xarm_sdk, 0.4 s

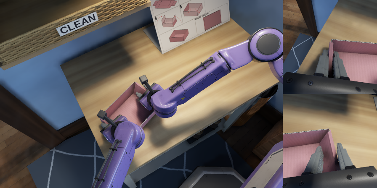R 610 -3 828, 71 -14 -69, 3 -97 23, 36. L 604 199 821, 69 7 -72, 4 -100 -7, 13. Base. Camera 262 271 1618, 38 -29 -88, -68 -73 -5
right.set_servo_cartesian([609.8, -3.1, 827.7, 161.2, -43.6, 14.9])
right.set_gripper_position(322)
left.set_servo_cartesian([604.5, 198.7, 820.9, -174.8, -43.8, -1.4])
left.set_gripper_position(119)
base.move(0.0, 0.0, 0.0)

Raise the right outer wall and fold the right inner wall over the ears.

right.set_servo_cartesian([610.2, -9.5, 822.9, 159.0, -43.0, 16.3])
right.set_gripper_position(166)
left.set_servo_cartesian([605.2, 198.0, 814.8, -174.3, -44.8, -2.7])
left.set_gripper_position(65)
